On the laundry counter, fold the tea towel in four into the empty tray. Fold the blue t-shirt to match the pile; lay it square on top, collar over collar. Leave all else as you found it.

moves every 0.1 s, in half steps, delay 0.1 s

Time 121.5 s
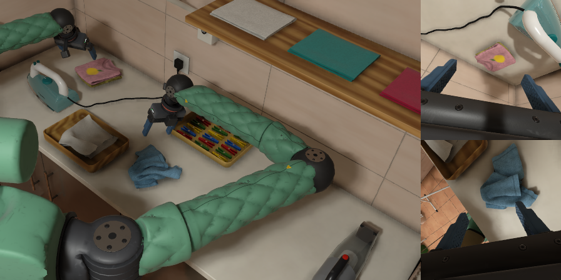C543 R474786559463592508585531543080e582727462 L396772648512589544403501525110e300721532

R477492508504520528500
R477492508502518529500
R479492507502518529500
R479492507502520529500
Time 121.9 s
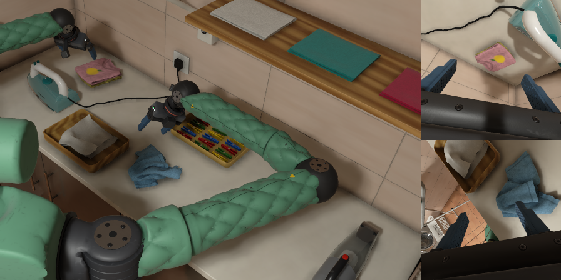C543 R470785562446583516582548531080e584731458 L396772648512589544403501525110e300721532

R479492507504520528500
R479492507504520528500
R480490509502520529500e502520495
R481490508501520527500e499520498
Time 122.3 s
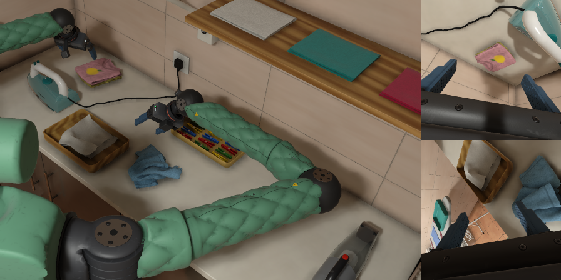C543 R466783564433569526574564520080e586735454 L396772648512589544403501525110e300721532

R480490509504520528500e499522498
R480492509504520528500
R482490510504520528500
R483490507502520529500
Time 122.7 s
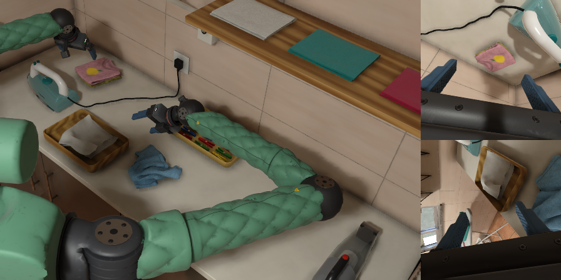C543 R462782566425553538561578511080e587738451 L396772648512589544403501525110e300721532

R483490507502518529500
R481490508504520528500
R484490509503520526500
R483490507502516524500
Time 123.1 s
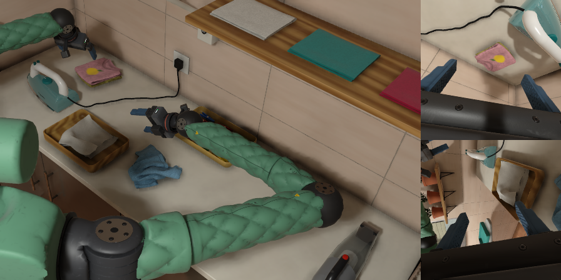C543 R459781569422537550545589504080e588742449 L396772648512589544403501525110e300721532

R485492506502514521500
R487492505502514517500
R488492502501512515500
R487490500502508512500
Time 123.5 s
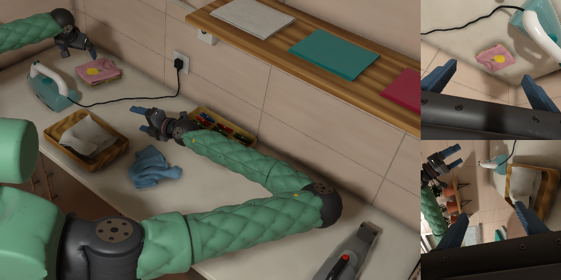C543 R457779570423525558531595501080e587742449 L396772648512589544403501525110e300721532

R487494498500506509500
R489494497500504504500
R492494498501502502500
hold
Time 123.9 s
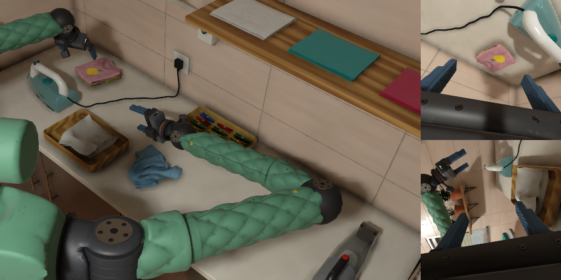C543 R456779571423521561527596501080e587740450 L396772648512589544403501525110e300721532

R493496495500502500500
hold
hold
hold
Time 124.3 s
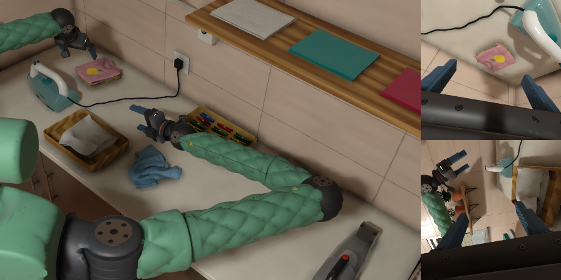C543 R457779571424520561526596501080e587738451 L396772648512589544403501525110e300721532

R493494495501500497485 L500496496500500500460
R493496492500498496500 L505496493500500500460
R493496490498498492500 L510496485498502501460
R495500487496498488500 L515498481496504502460
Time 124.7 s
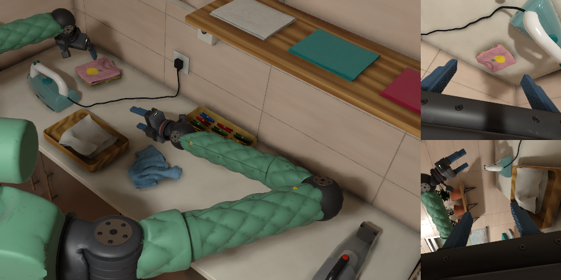C543 R457780570424523560529596500065e587735452 L398772647512589543403501525086e301721532

R494496485496496484500 L519496476495504503479
R495500482497494481500e492468518 L521498472495504503500
R498502479495492478500e491470514 L530498468495506503500e533502510
R503506476495494473500e493470513 L538500461493508504500
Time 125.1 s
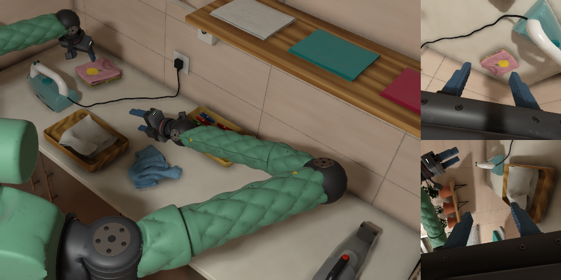C543 R458781567425535556541591499065e586721453 L403772641512591539404500529065e303720533

R505504475495494471500e494474510 L545498457491508505500
R506510474494492467500e491480514 L545502453489510506500
R505508475493490465500e491474516 L547500452489510506500
R505508475491490466500e488472520 L546500455491508505500
